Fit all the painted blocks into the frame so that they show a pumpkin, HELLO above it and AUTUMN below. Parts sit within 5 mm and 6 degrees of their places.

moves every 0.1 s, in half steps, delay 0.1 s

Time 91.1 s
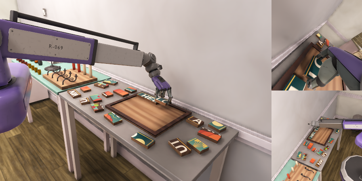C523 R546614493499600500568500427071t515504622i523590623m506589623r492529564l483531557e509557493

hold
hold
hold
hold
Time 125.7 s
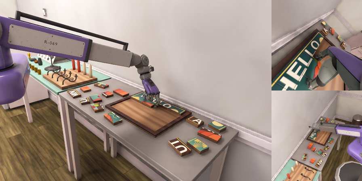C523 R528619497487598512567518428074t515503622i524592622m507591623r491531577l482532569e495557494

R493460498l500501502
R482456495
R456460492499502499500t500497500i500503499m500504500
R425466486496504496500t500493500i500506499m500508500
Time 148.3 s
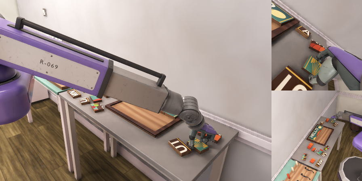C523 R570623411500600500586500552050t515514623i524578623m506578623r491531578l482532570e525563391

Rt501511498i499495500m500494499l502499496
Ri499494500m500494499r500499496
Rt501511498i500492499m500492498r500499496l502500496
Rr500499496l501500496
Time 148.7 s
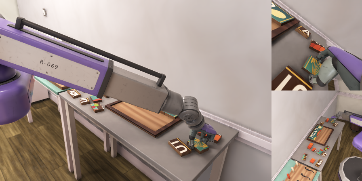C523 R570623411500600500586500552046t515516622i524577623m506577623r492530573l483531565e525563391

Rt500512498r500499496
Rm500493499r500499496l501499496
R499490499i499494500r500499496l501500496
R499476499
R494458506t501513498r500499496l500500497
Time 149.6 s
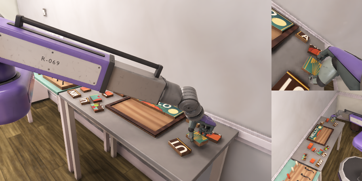C523 R567613415500600500585500552046t515515622i524577623m506577623r492528566l483531557e520553396

R430472597500494500500
R423486604500492500500
R421494609501492501500
R421498609503492500500
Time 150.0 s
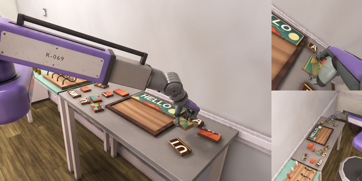C523 R553608434500600499583500556046t515515622i524577623m506577623r492528565l483531557e508550411

R420498610503492500500
R421498609500492500500
R421498609501492501500
R423498607501494501500
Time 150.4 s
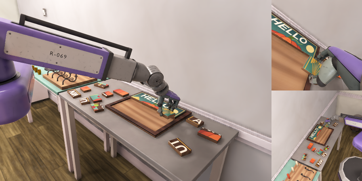C523 R538608455500600499580500560046t515515622i524577623m506577623r492528565l483531557e495549427

R421498609503494500500
R421498609503492500500
R421498609501492501500
R421502609501492501500
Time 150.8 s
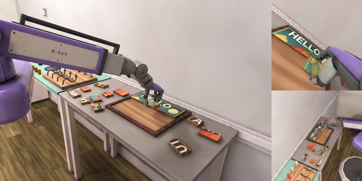C523 R525608474500600500577500563046t515515622i524577623m506577623r492528565l483531557e486549440

R421508609501492501500
R426518602501492501500
R434526590501494501500
R447528572501494501500
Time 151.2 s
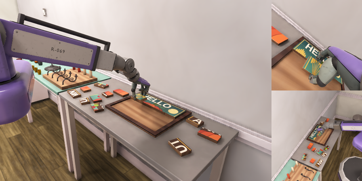C523 R508610497500600500574500567046t515515622i524577623m506577623r492528565l483531557e473552460

R464522549
R480514528
hold
hold
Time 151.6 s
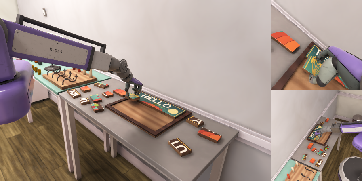C523 R502615506500600500572500569046t515515622i524576623m506577623r492528565l483531557e470555466

hold
hold
hold
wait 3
R497508497509500489500
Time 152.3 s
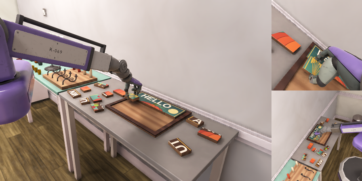C523 R502615506499600500572500569046t515515622i524576623m506577623r492528565l483531557e470555466

R494518497517500481500
R492522494520500478500
R494520494519500479500
R496512498514500486500
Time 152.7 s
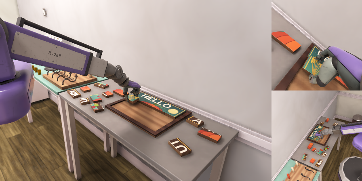C523 R501618506512599511571483568046t515515622i524576623m506577623r492528565l483531557e464563461

R496506504509500492500t501509499i500496500m499495499
R497502506t500503500i500499500m500498500r500500499
R498500504t500499500i500501500m500501500r500501500
Rr499500500
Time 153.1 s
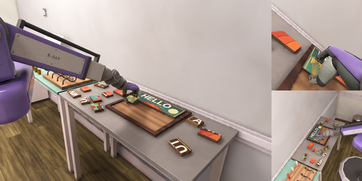C523 R501620507516598515571478567048t515514622i524577623m506577623r492528565l483531557e462565461

Ri500501500m500501500r500500499
Rt500499500i500501500m500501500r500500499
Rt500497500i500503500m500503500
R497496497t500495500i500504500m500504500
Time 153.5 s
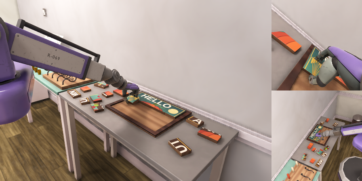C523 R501620508516598515571478567051t514513622i524579623m506579623r492528565l483531557e462565461

R494496494t500497500i500505500m500504500r500500503l500500502
Rt501500500r499501506l500500506
Rt500502500l499501510
Rm500501500l499501507
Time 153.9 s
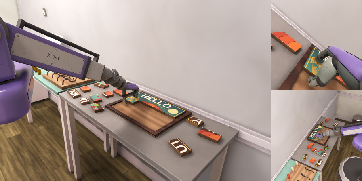C523 R500619507516598515571478567058t515510622i524583623m506583623r492529569l483531560e462565460

Rt500501500r500501503l500500503
Rr500501503l500501502
R500488497r500501503l500501502
R500474497r500501503l500502504
R497464503r500501503l500501502
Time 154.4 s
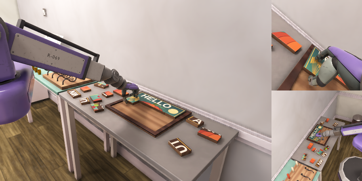C523 R500618507516598515571478567057t515511622i524584623m506583623r491530575l482532566e462563460

R491462514497500503500l500501502
R484466535494500506500t500499500m500501500l500500503
R472470557493500510500
R461480581491502511500l500500501
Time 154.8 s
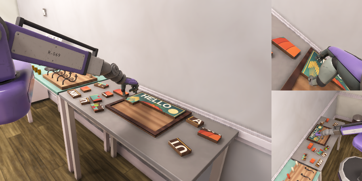C523 R498612511514598512571482568058t515511622i524584623m506584623r491531578l482533570e460557466

R452492598488502514500l501500501
R451506602486502514500
R453518595488500514500
R461522575491500511500
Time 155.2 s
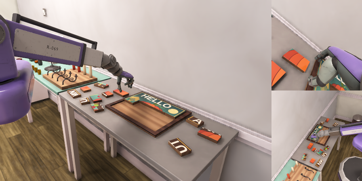C523 R489611530505600504573494568058t515511622i524584623m506584623r492531578l482532570e457555487

R473518550494500508500
R485510528
hold
hold
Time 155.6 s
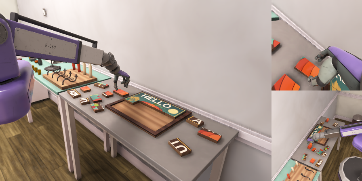C523 R484615539501600500573500568058t515511622i524584623m506584623r492531578l482532570e456556496

hold
R500510497
R500524497
R500532497499500501500
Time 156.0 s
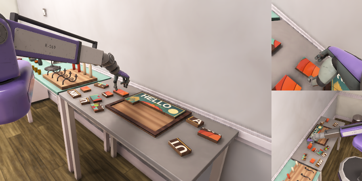C523 R484617539500600500573499568058t515511622i524584623m506584623r492531578l482532570e456558496

R500532497t500502500i500501500m500498500
R500526497t500505500i500498500m500495500
R499516499
R499508499t500504500m500495500
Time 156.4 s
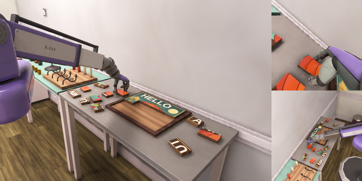C523 R484622539500600500573500568052t515514622i524583623m506580623r492531578l482532570e456563496

Ri500498500m500495500
Rt500502500m500495500
Rt500497500i500498500m500501500
Rm500501500
Ri500498500
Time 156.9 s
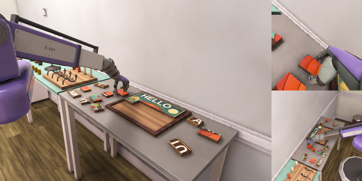C523 R484623539500600500573500568052t515513622i524580623m506579623r492531578l482532570e456563496

hold
hold
Ri500498500
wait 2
Ri500497500
Ri500494500
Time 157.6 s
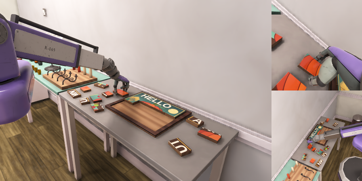C523 R484623539500600500573500568051t515512622i524577623m506579623r492531578l482532570e456563496

Ri500492500
Rt500503500i500497500m500498500
Rt501509499i500496499m500496499r500500498l500500499
Rt501515498i499495499m500494499r500499496l501499496
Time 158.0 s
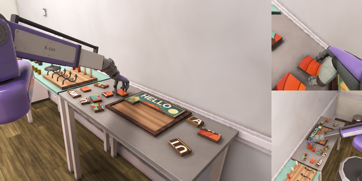C523 R484623539500600500573500568049t515512622i524575623m506577623r492531578l482532570e456563496

R501488499t501515498i499492499m500494499l502499496
R501474499t501514498i499490499m500494499r500499496l502499496
R504458493r500499496l502500496
R509444483r500499496l501499496
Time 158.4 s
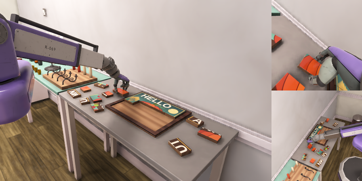C523 R484619539500600500573500568046t514514622i524575623m506576623r492530574l483531565e456560496

R521440467r500499496l501499496
R537448446r500499496l501499496
R551460426
R561474411t502514498r500499496l500500498
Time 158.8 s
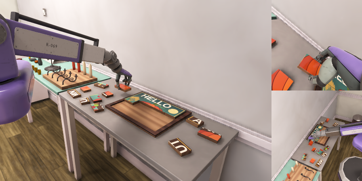C523 R490609530500600500573500568046t514514622i524575623m506576623r492529569l484530560e461551487

R566486404
R569494401r500499496l500501498
R569502401
R569508401
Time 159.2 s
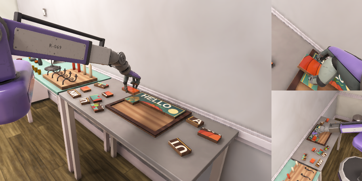C523 R503608511500600500573500568046t515514622i524575623m506575623r492528566l483531558e471550470

R564516405r500500497
R560524412500502500500
R547526430
R531524451
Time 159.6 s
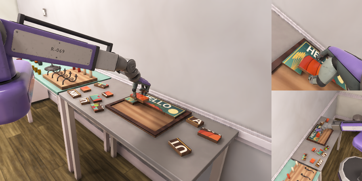C523 R515612495499600500574500568046t515514622i524575623m506575623r492528565l483531557e480553456

R518514472
R507506487
R503500494499500499500
hold
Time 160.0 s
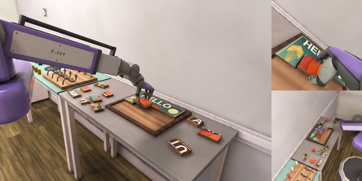C523 R517615491500600500574500568046t515514622i524574623m506575623r492528565l483531557e482555454

hold
R496508496507500490500
R492518491515500481500
R490522490520502475500
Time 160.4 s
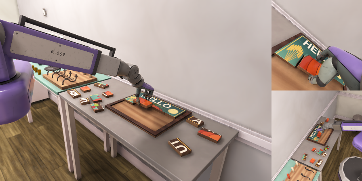C523 R517616491506600504574493567046t515514622i524574623m506575623r492528565l483531557e479558452

R493518493519502476500
R497512500513500485500
R498506507507500493500t502511498i499493499m500496499r500501499
Rt501504500i500498500m500499500r500500499
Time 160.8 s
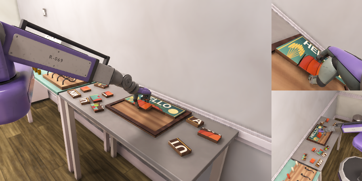C523 R517619491517598513572479566046t515514622i524575623m506575623r492528565l483531557e474564448

R500500503t500499500i500501500m500501500r500499500
Rr500499500
Rt500499500i500501500m500501500
R499498499i500501500m500501500
Rt500497500i500503500m500503500
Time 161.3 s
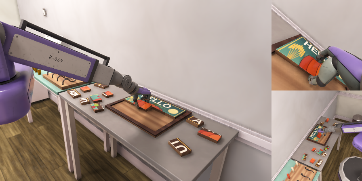C523 R517620492517598513572479566050t515512623i524576623m507577623r493527565l483531557e474565449

R497496497t500495499i500507500m500506500r500501502l500500502
R494496494t500497500i499507500m500506500r499503507l499500505
Rt500500499r499502507l499501510
Rt500503500l499501507
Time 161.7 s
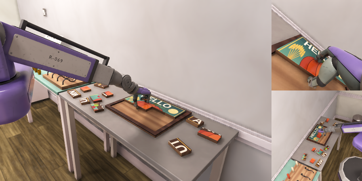C523 R516619491517598513572479565060t515508622i524583623m507582623r492529569l483531560e473564448

Rt500504500r500501503
Rr500501503l500501502
Rr500501503l500501502
R500490497r499501504l500501505
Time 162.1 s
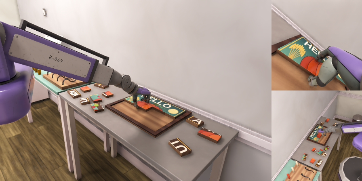C523 R516619491517598513572479566057t515511622i523584623m507583623r492530574l482532566e473564448

R500474497
R493462501500502500500l500500502
R483458508499508501500l500500501
R463460522499518501500t500495500i500504500m500505500
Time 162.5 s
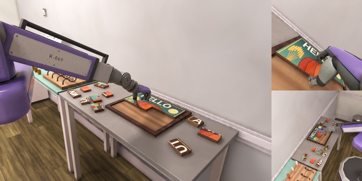C523 R515615492517598513573479565056t515512622i523584623m507583623r491531578l481532570e472560449

R441466537498530504500t500493500i500507499m500507500l501500501
R420474552497542506500
R402480566497552506500
R392486572497558506500i500501500
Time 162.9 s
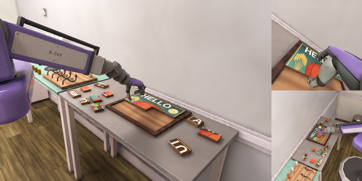C523 R503609499516598507586483548069t515506622i523590623m507590623r491531578l482532570e456554463

R387492575500562506500
R382496576500564508500
R382500576501562510500
R381500578501562510500
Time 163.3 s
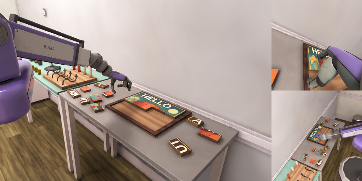C523 R481608514514599501599486510070t515505622i523590623m507590623r491531579l482532570e436553488

R382502576501562510500
R381500578501564510500
R382500576503562511500
R382502576503562511500
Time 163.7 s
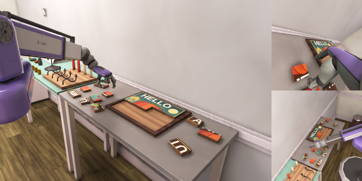C523 R458608528509600498594490469070t515505622i523590623m507590623r491531579l482532570e420553514

R382510576505562511500
R385520574504560510500
R397528566504554510500
R414530555504546507500
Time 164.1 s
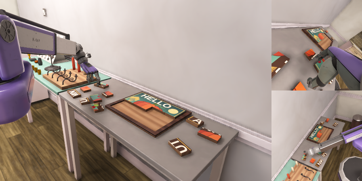C523 R438609541504600498578496437070t515505622i523590623m507590623r491531579l482532570e410553532

R440526538504534507500
R464520523503520506500
hold
hold
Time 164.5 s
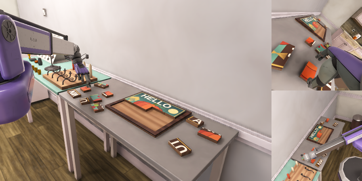C523 R424614550501600500560499420070t515505622i523590623m507590623r491531579l482532570e404558545

hold
R500512500
R500524500
R501534499
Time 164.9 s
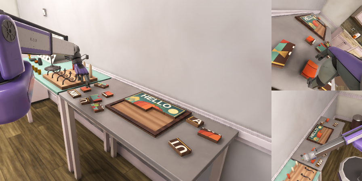C523 R424616550500600500560500420070t515505622i523590623m507590623r491531579l482532570e404560546

R501532499t500502500i500499500m500498500
R501526499t500506500i500496500m500495500
R500516500i500495500
R501508499t500504500i500494500m500495500
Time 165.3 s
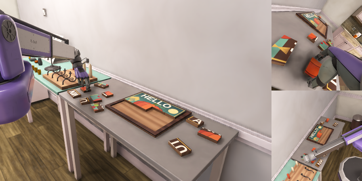C523 R424622550500600500560500420064t515508622i523588623m507587623r491531579l482532570e404564546

Ri500493500m500495500
Rt500499500i500497501m500499500
Rt501505500i500497501m500498500r501499497l501500499
Rt501512499i500496500m500497499r501499496l501499496
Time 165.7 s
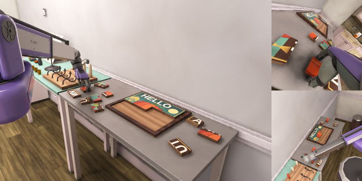C523 R425623550500600500560500420061t515508622i524584623m507584623r491531579l482532570e404565546

Ri500495500m500496500l502499496
Rt501513499i500493500m500494500r500499496l502499496
Ri499492500r500499496l502500496
Rm499493499r500499496l501499496
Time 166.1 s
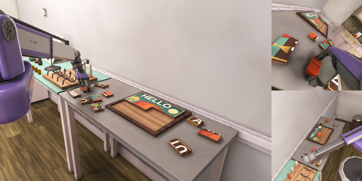C523 R424623550500600500560500420059t515510622i524584623m507584623r492530574l483531565e404565546

Rr500499496l501499496
Rr500499496l500499496
R499490499
R499476499m500495499r500499496
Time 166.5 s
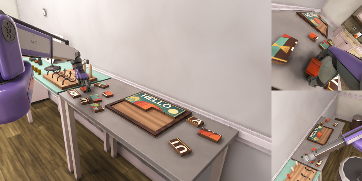C523 R425623550500600500560500420059t515510622i523583623m506583623r492529570l484530560e404564546

R504458496500496500500r500499496l500501498
R513446490500490500500
R526442481500478500500t500513498r500500496
R542450468500464500500
